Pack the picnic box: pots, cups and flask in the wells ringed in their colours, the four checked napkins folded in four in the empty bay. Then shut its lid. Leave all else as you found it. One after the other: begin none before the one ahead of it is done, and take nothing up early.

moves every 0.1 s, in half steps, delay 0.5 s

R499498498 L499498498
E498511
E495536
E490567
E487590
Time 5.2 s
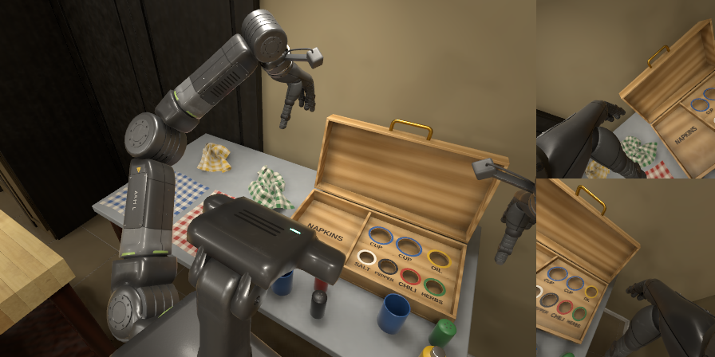C538 R611609344500600500561500579096t515488623i521606624m504606625r487607622l472604602e608604260 L518583419500600500439500421096t515512623i521394624m504394625r487393622l472396602e441582387

E486593
E489574
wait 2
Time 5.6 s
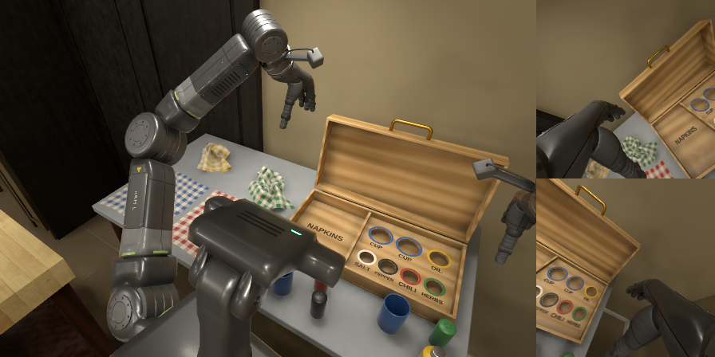C538 R611609344500600500561500579096t515488623i521606624m504606625r487607622l472604602e608604260 L518583419500600500439500421096t515512623i521394624m504394625r487393622l472396602e441582387

hold
hold
hold
hold
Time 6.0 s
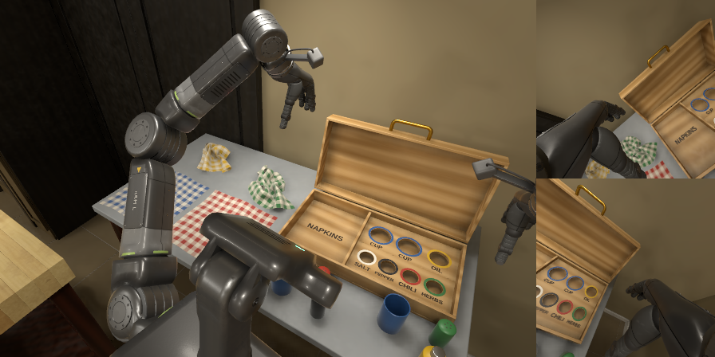C538 R611609344500600500561500579096t515488623i521606624m504606625r487607622l472604602e608604260 L518583419500600500439500421096t515512623i521394624m504394625r487393622l472396602e441582387

hold
E507500
E529499
E561496
E593494
E615492
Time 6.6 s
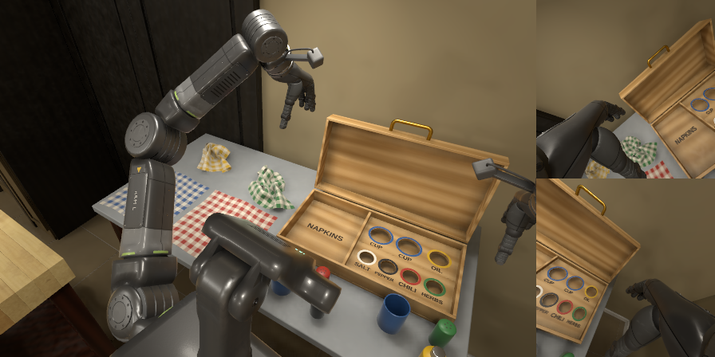C538 R611609344500600500561500579096t515488623i521606624m504606625r487607622l472604602e608604260 L518583419500600500439500421096t515512623i521394624m504394625r487393622l472396602e441582387

E620492
E607493
E578495
hold
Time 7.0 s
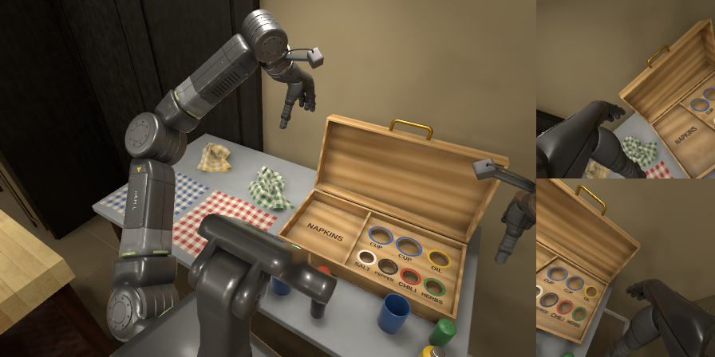C538 R611609344500600500561500579096t515488623i521606624m504606625r487607622l472604602e608604260 L518583419500600500439500421096t515512623i521394624m504394625r487393622l472396602e441582387

hold
hold
hold
hold
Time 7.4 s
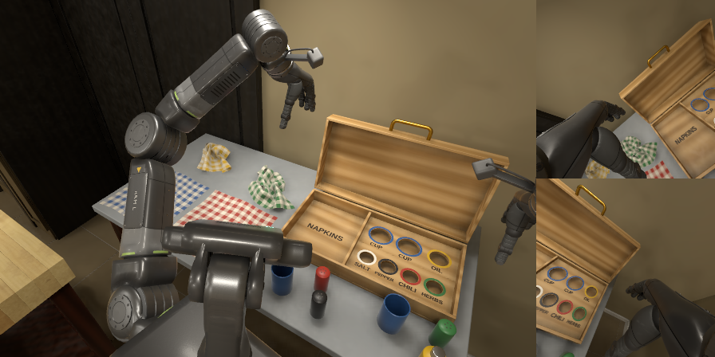C538 R611609344500600500561500579096t515488623i521606624m504606625r487607622l472604602e608604260 L518583419500600500439500421096t515512623i521394624m504394625r487393622l472396602e441582387

hold
hold
E494501
E473502
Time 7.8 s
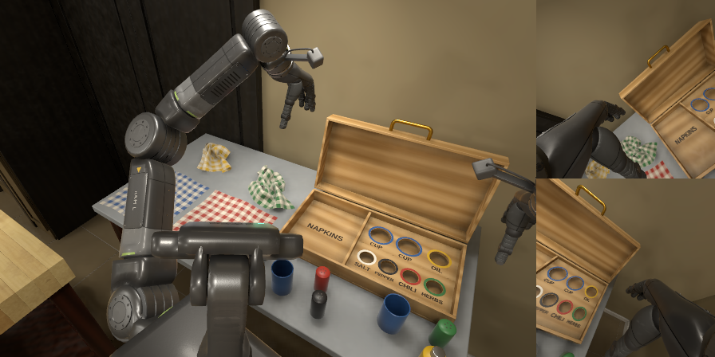C538 R611609344500600500561500579096t515488623i521606624m504606625r487607622l472604602e608604260 L518583419500600500439500421096t515512623i521394624m504394625r487393622l472396602e441582387

E440503
E407505
E383507
E373507
E379507
E400506
E434504
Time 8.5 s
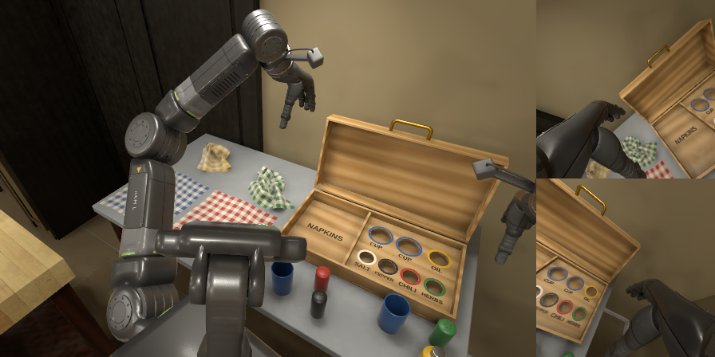C538 R611609344500600500561500579096t515488623i521606624m504606625r487607622l472604602e608604260 L518583419500600500439500421096t515512623i521394624m504394625r487393622l472396602e441582387

hold
hold
hold
hold
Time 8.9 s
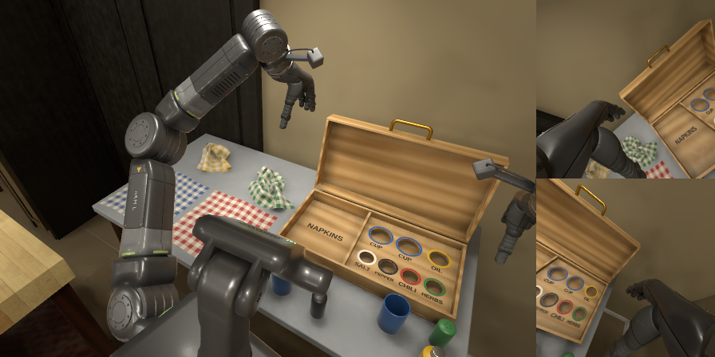C538 R611609344500600500561500579096t515488623i521606624m504606625r487607622l472604602e608604260 L518583419500600500439500421096t515512623i521394624m504394625r487393622l472396602e441582387

hold
hold
hold
hold
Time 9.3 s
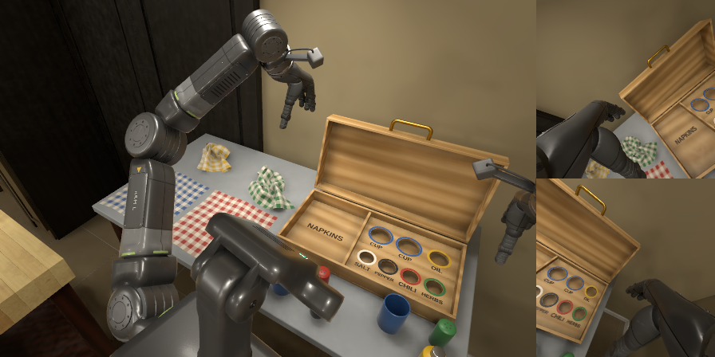C538 R611609344500600500561500579096t515488623i521606624m504606625r487607622l472604602e608604260 L518583419500600500439500421096t515512623i521394624m504394625r487393622l472396602e441582387

Ri501500500r500487501l500497502
Ri502500500m501500500r500460494l502476507
Ri502500500m502500500r502439468l506444494
Rm502500500r503449451l507439465
Rr502476453l504462454
Rr501496474l501491465
Rl500500488
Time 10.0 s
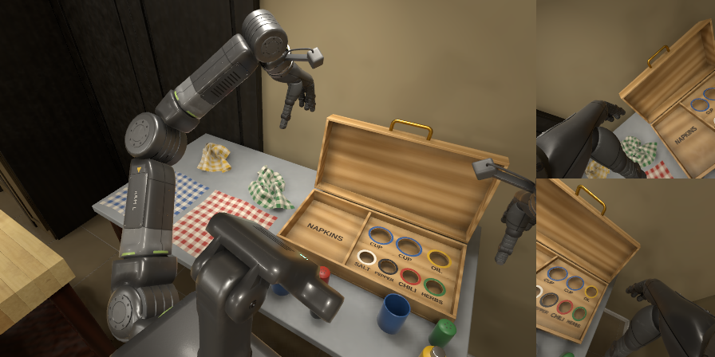C538 R611609344500600500561500579096t515488623i522605624m504606625r487599622l472602603e608604260 L518583419500600500439500421096t515512623i521394624m504394625r487393622l472396602e441582387

Rt500501500i501497501m500499500l501501495
R494502497t500506501i500490501m500493500
R490508493t500511501i500485501m500488500
R488520487500498500500t500515501i500488500m500488500
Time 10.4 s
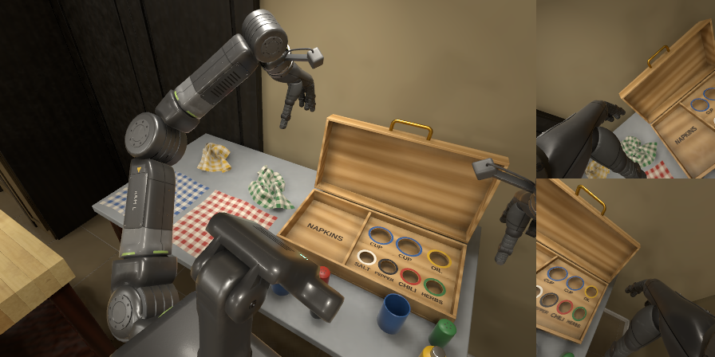C538 R611609344500600500561500579096t515488623i523606624m506606625r490540571l478537569e608604260 L518583419500600500439500421096t515512623i521394624m504394625r487393622l472396602e441582387

R482532481500496500500t500513500i500490500m500488500
R477544475500494500500t500505500i500496500m500490500
R471554469500494500500t500505500i500496500m500495500
R467564465500494500500t500504500i501500500m501500500
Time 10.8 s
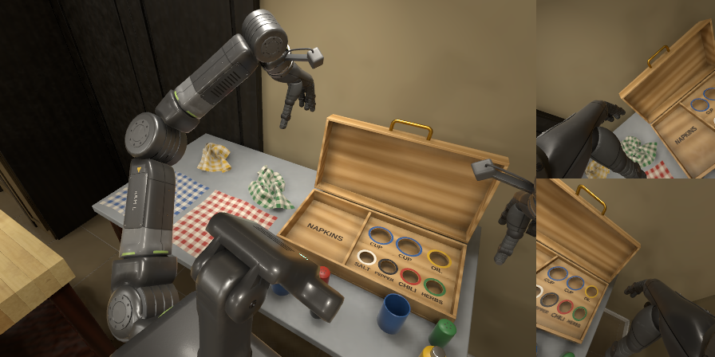C538 R610610344500600500561500579093t515492624i523598626m506602625r490540566l479539560e608604260 L518583419500600500439500421096t515512623i521394624m504394625r487393622l472396602e441582387

R463570464500494500500t500510500i500497500m500499500r500500498l500500499
R463576464500494500500t500501500i500501500m500499500r500500499
R468576467500494500500i500499500m500498500
R474576472500494500500r500500501
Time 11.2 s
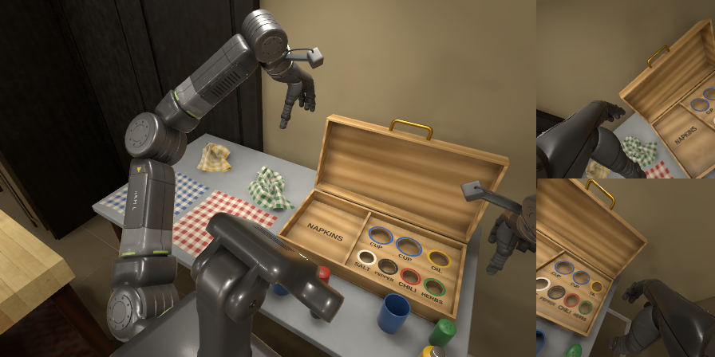C538 R606618340500600500559500581067t515505624i523587626m506587625r490540566l479539560e609608255 L518583419500600500439500421096t515512623i521394624m504394625r487393622l472396602e441582387

R479574481
R486566488499498501500
R492554491
R496540496501498501500e496508484
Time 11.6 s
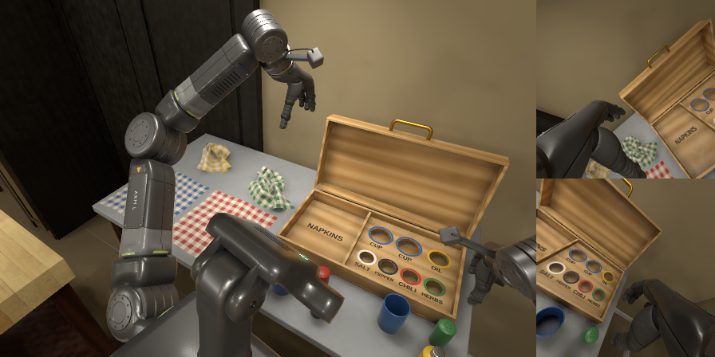C538 R599633333501600500555499583060t515511624i524585626m506586625r490540565l479539559e611616246 L518583419500600500439500421096t515512623i521394624m504394625r487393622l472396602e441582387

R497526497e496502490 L496498498
R499512499e499504496
hold
hold
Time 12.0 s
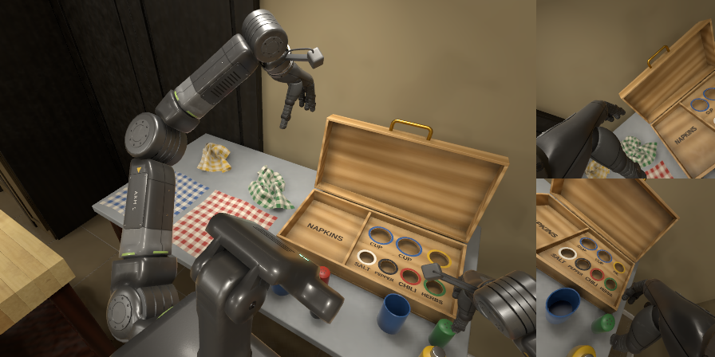C538 R596648329500600500553500585062t515508624i524585626m506586625r490540566l479539559e611623239 L518583419500600500439500421096t515512623i521394624m504394625r487393622l472396602e441582387

hold
hold
hold
R496496498
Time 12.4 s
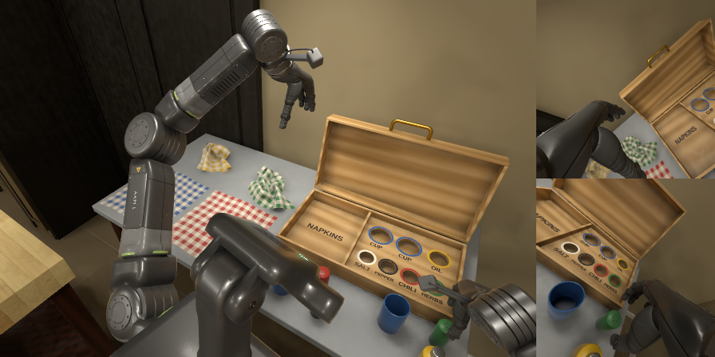C538 R596654329500600500553500585062t515508624i524585626m506586625r490540566l479539559e611624236 L518583419500600500439500421096t515512623i521394624m504394625r487393622l472396602e441582387

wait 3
R499506499t500504500i500497500m500496500
R499516499t500505500i500495500m500495500
R499526499t500505500m500495500
R497528500t500503500i500498500m500498500
R497530500t501512499i499495500m500494499r500500498l500501499
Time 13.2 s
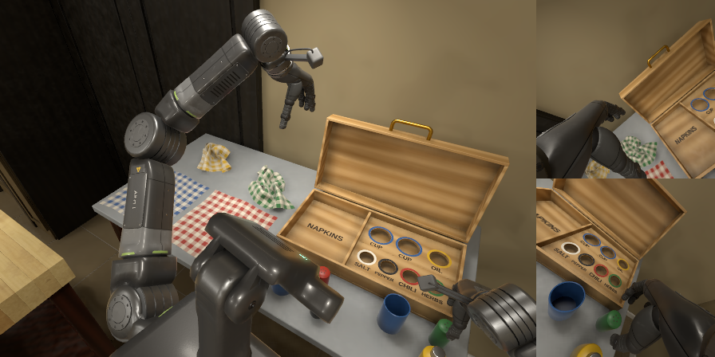C538 R595653329500600500553500585062t515508624i524585626m506586625r490540566l479539559e611624236 L518583419500600500439500421096t515512623i521394624m504394625r487393622l472396602e441582387

R499530499t500501500i500498500m500499500r500499500l501500500
R499528499i500499500r500500501l500500501
R499522499i500502499r500500501
Ri500501500
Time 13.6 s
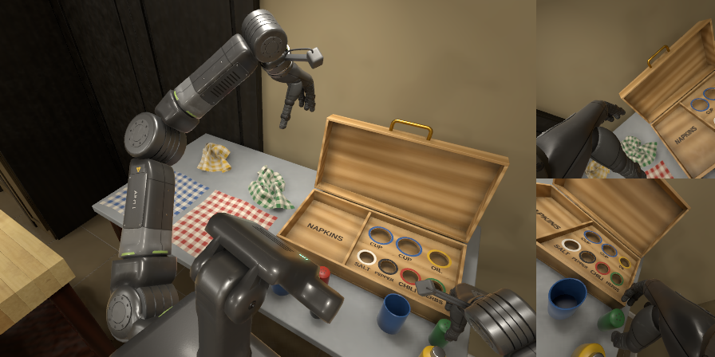C538 R595658329500600500552500585053t515513624i524580626m506581625r490540566l479539559e611626235 L518583419500600500439500421096t515512623i521394624m504394625r487393622l472396602e441582387

R497502500
hold
hold
hold
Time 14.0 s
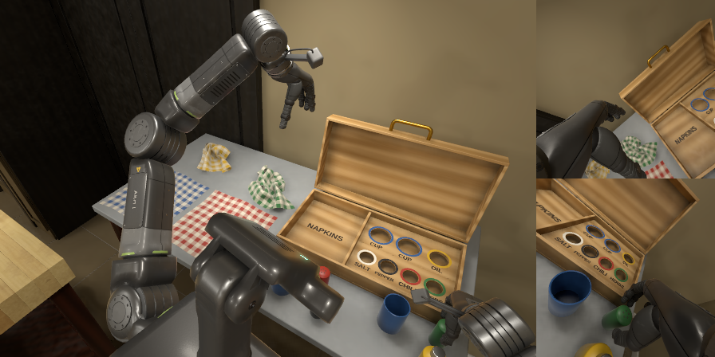C538 R595664329500600500552500585048t515516624i524578626m506579625r490540566l479539560e611628234 L518583419500600500439500421096t515512623i521394624m504394625r487393622l472396602e441582387

Rt500505500i500495500m500495500
hold
Rt500505500i500495500m500495500
Rt500504500i500494500m500495500
Rt500504500i500494500m500495500
Rt500504500i500494500m500495500
Rt500504500i500494500m500495500
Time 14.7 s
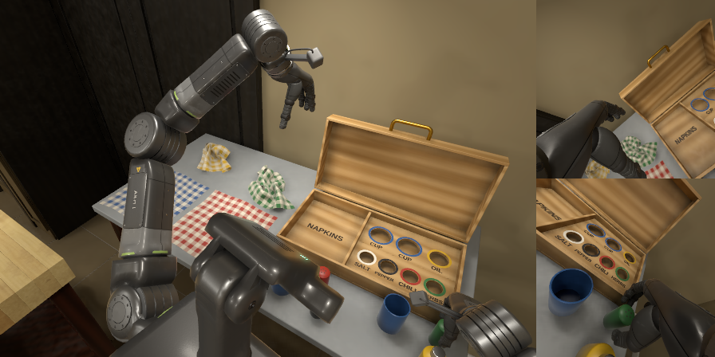C538 R595665329500600500552500585048t515515624i524578626m506578625r490540566l478539560e611628234 L518583419500600500439500421096t515512623i521394624m504394625r487393622l472396602e441582387

Rt500499500i500499500m500495500
Rt500504499i500497499m500498499
Rt501513497i499494498m500496498r500500498l501500498
Rt502521495i499491498m500494497r500500497
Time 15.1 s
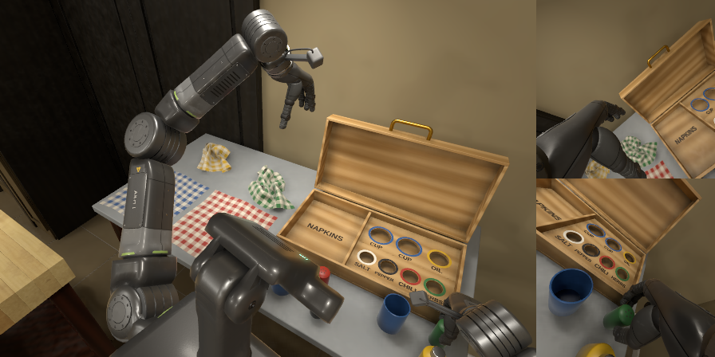C538 R595665329500600500552500585035t515521624i524570626m506571625r490540566l478539560e611628234 L518583419500600500439500421096t515512623i521394624m504394625r487393622l472396602e441582387

Rt501516497i499493498m500495498r500500497l501501497
Rt501515497i499492498m500493498r500500497l501500497
Rr500500497
Rt502515497r500500497l500500498
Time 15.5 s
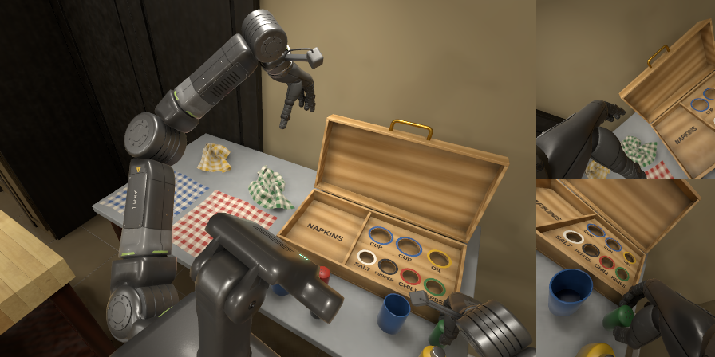C538 R595665329500600500552500585032t515521625i524568626m506568626r490540566l478539560e611628234 L518583419500600500439500421096t515512623i521394624m504394625r487393622l472396602e441582387

Rt502516496i499491498r500500497l500500498
Rl500500498
R499496499t502517496m499492497r500501497l500501498
R499488499l500501498
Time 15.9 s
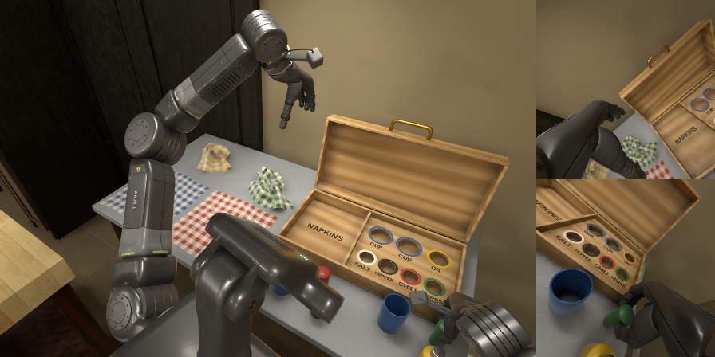C538 R595665329500600500552500585029t515523624i524567625m507568625r490540563l479540557e611628234 L518583419500600500439500421096t515512623i521394624m504394625r487393622l472396602e441582387

R499476499t502518495
R497458500i498490497r499501499l500501499
R497444500l500501499
R498432504
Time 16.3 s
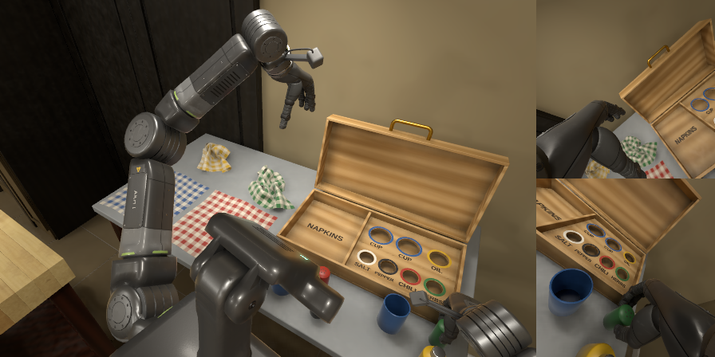C538 R595665329500600500552500585029t515523624i524567626m507568625r490540559l479539554e611628234 L518583419500600500439500421096t515512623i521394624m504394625r487393622l472396602e441582387

R502428514t502519495m500491497r500501499l500501499
R509446536e504470543
R515468557t502520495i498489497r500501499e505476558
R519486570r500501499
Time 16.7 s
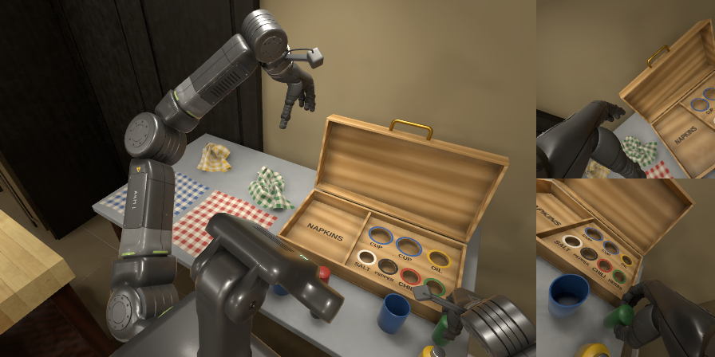C538 R595659329500600501553500585029t515524624i524567626m506568625r490541557l478541552e611627235 L518583419500600500439500421096t515512623i521394624m504394625r487393622l472396602e441582387

R521494574
R522496576
R519500573
R517514561
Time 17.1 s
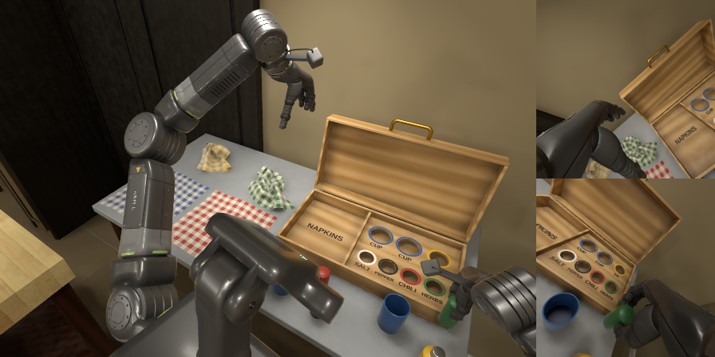C538 R597647334500600500552500585029t515524624i524567625m506568625r490542556l478542551e611622240 L518583419500600500439500421096t515512623i521394624m504394625r487393622l472396602e441581387

R514528550
R509534530
R503532511
R500524500
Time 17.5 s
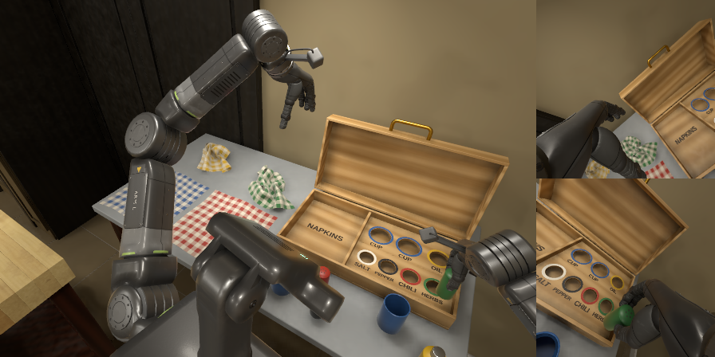C538 R602646350500600500552500585029t515524624i524567625m506568625r490543556l478542551e612620255 L518583419500600500439500421096t515512623i521394624m504394625r487393622l472396602e441582387

R500518497
R499510499
hold
hold
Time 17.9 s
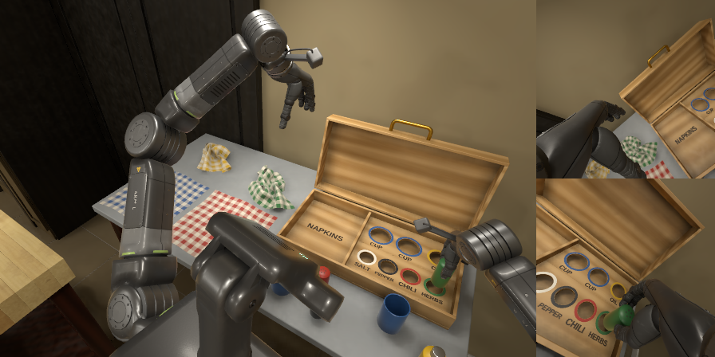C538 R604652359500600500553500585029t515524624i524567625m506568625r490543556l478542551e612622263 L518583419500600500439500421096t515512623i521394624m504394625r487393622l472396602e441582387

hold
R497498497501500501500
R497500497
R499502499
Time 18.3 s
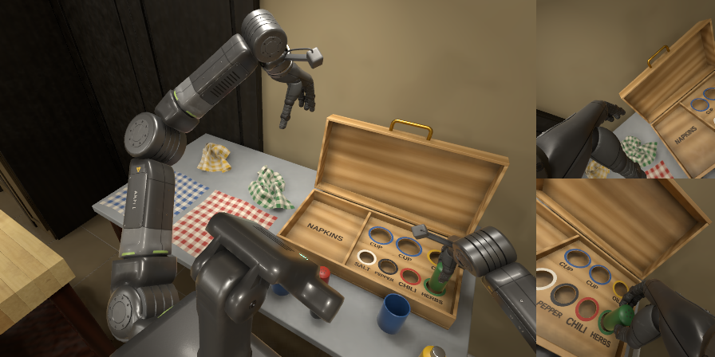C538 R605656359500600500552500585029t515524624i524567625m506568625r490543556l478542551e612624263 L518583419500600500439500421096t515512623i521394624m504394625r487393622l472396602e441582387

R499504499503500500500
R499508499
R499512499
R499512499
R499512499
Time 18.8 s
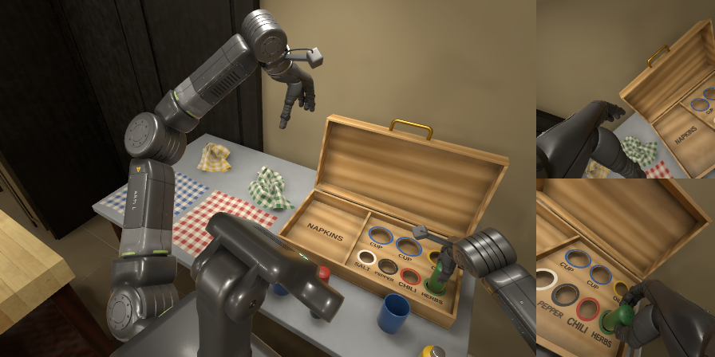C538 R604656359499600501552500585029t515524624i524567625m506568625r490543556l478542551e612624263 L518583419500600500439500421096t515512623i521394624m504394625r487393622l472396602e441582387

R499512499
R499514499
R499512499
R499510499
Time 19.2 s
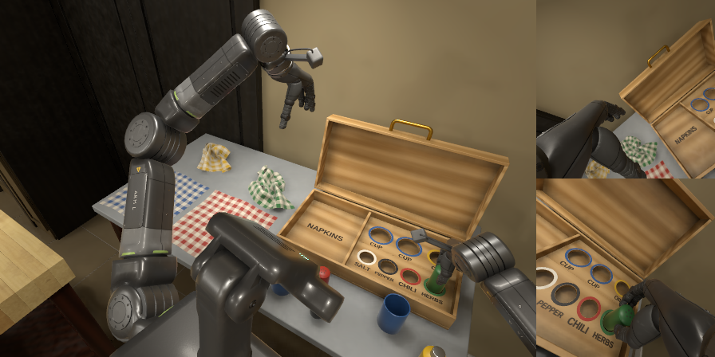C538 R604659359499600502552499585029t515524624i524567625m506568625r490543556l478542551e612625262 L518583419500600500439500421096t515512623i521394624m504394625r487393622l472396602e441582387

hold
hold
hold
R499498499t501510498i499495499m500495499
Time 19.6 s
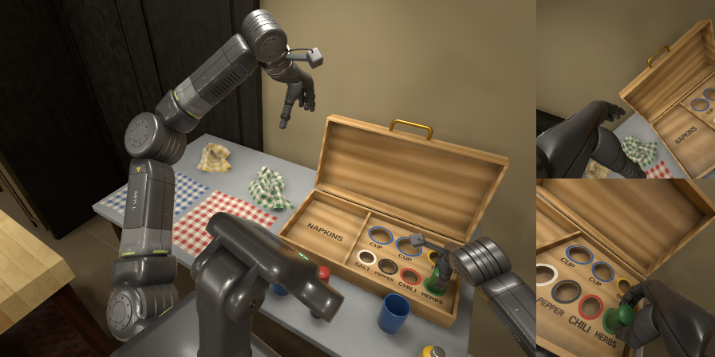C538 R604662359499600502552499585029t515524624i524567625m506568625r490543556l478542551e613627261 L518583419500600500439500421096t515512623i521394624m504394625r487393622l472396602e441582387

Rt500501500i500499500m500499500
Rt500499500i500501500m500501500
Rt500499500i500502500m500502500
Rt500498500i500502500m500502500
Rt500498500i500503500m500503500
Rt500492500i500509500m500508500r500499504l500498503
Ri500510500m500509500r500499503l500499503
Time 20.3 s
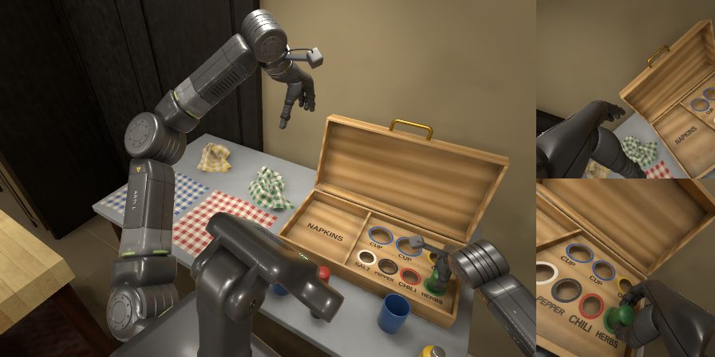C538 R604663359499600502552499585031t515522624i524568626m506568625r490543556l478542551e613628261 L518583419500600500439500421096t515512623i521394624m504394625r487393622l472396602e441582387

Rt500495500r500498507l501498506
Rr500499504l501499504
Rl500500503
Rr500500502l500500502
Rr500500502
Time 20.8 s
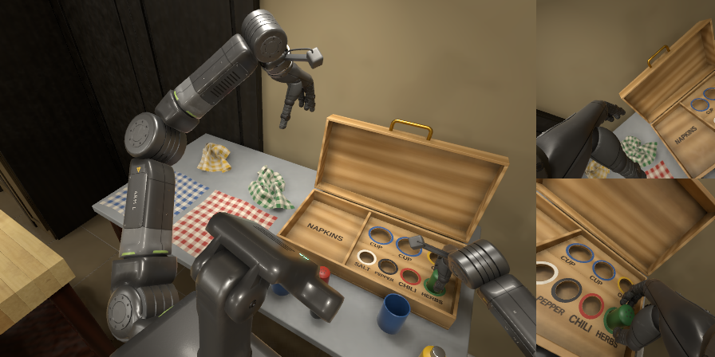C538 R604663359499600502552499585043t515517624i524575626m506575626r490542558l478541552e613628261 L518583419500600500439500421096t515512623i521394624m504394625r487393622l472396602e441582387

Rr500500502
Rr500500502l501500501
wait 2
R499488499l500499501
R499476499
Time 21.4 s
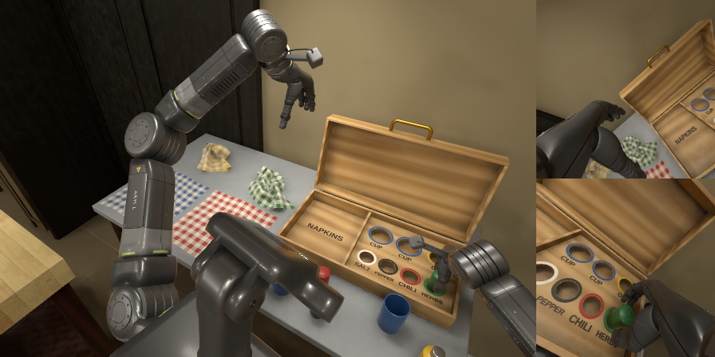C538 R604663359499600502552499585051t515514624i524580626m506580626r490541564l478540558e613628261 L518583419500600500439500421096t515512623i521394624m504394625r487393622l472396602e441582387

R497460500
R494448500
R477442499500492500500
R456444500500482500500e495470513
R432466501499474499500
R418486503499468499500
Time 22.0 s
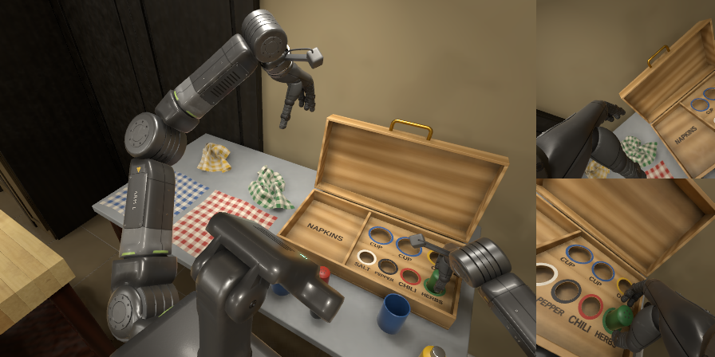C538 R604661359499600502552499585051t515514624i524580626m506580626r490541566l479539560e613627261 L518583419500600500439500421096t515512623i521394624m504394625r487393622l472396602e441582387

R412496503500466500500
R411498505500466500500
R411498505500464500500
R412500503500464500500
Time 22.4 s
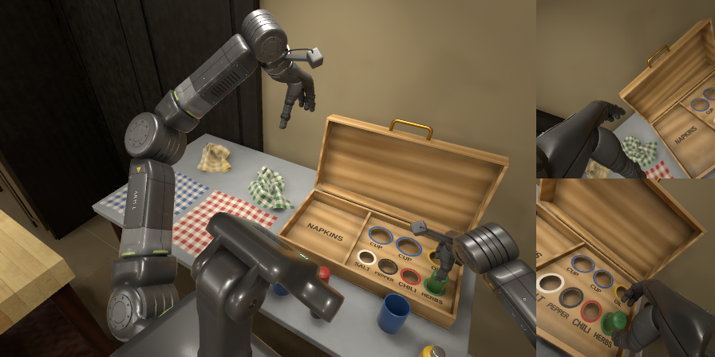C538 R600651359499600502547499588051t515514624i524580626m506580626r490541566l479539560e612622263 L518583419500600500439500421096t515512623i521394624m504394625r487393622l472396602e441582387

R412500503500466500500
R411498502500466500500
R412496503500466500500
R411498502500464500500
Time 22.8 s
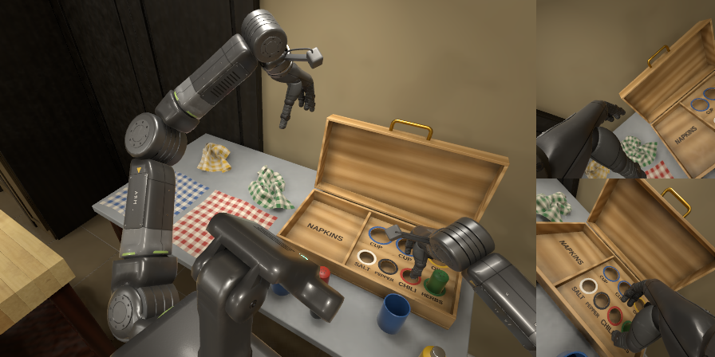C538 R582649360500600501525499597051t515514624i524580626m506580626r490541566l479539560e611621267 L518583419500600500439500421096t515512623i521394624m504394625r487393622l472396602e441582387

R412498503499466499500
R412500503499466499500e480492549
R415504503500466500500e479494547
R422512502500468500500
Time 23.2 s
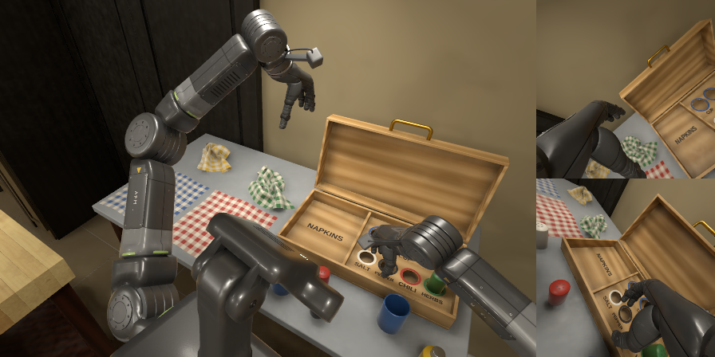C538 R564649361500600501500499600051t515514624i524580626m506580626r490541566l479539560e610621274 L518583419500600500439500421096t515512623i521394624m504394625r487393622l472396602e441582387

R445530500500478500500
R472544499500488503500
R490546498
R497536497
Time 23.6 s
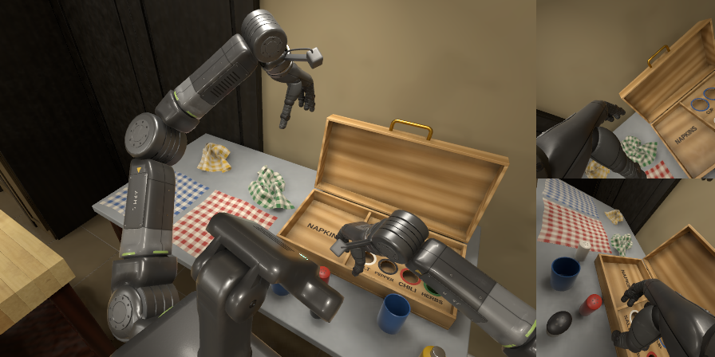C538 R546649362501600500475500597051t515514624i524580626m506580626r490541566l479539560e606619284 L518583419500600500439500421096t515512623i521394624m504394625r487393622l472396602e441582387

R500528497
R500524497
R500522497
R501520499
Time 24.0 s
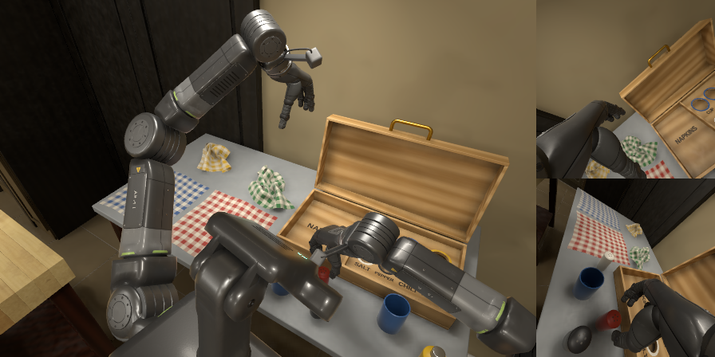C538 R534655363501600500459500591051t515514624i524580626m506580626r490541566l479539560e603622291 L518583419500600500439500421096t515512623i521394624m504394625r487393622l472396602e441582387

R501512499
hold
R500496497501500499500
hold
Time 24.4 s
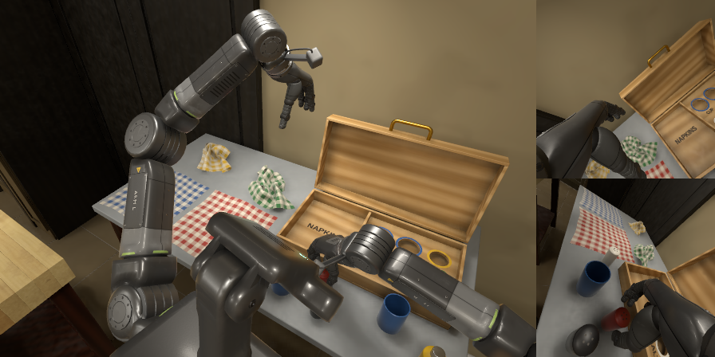C538 R533662363500600500459500591051t515514624i524580626m506580626r490541566l479539560e604626291 L518583419500600500439500421096t515512623i521394624m504394625r487393622l472396602e441582387

hold
R499498499
Rt500503500i500497500m500497500
Rt500505500i500495500m500495500
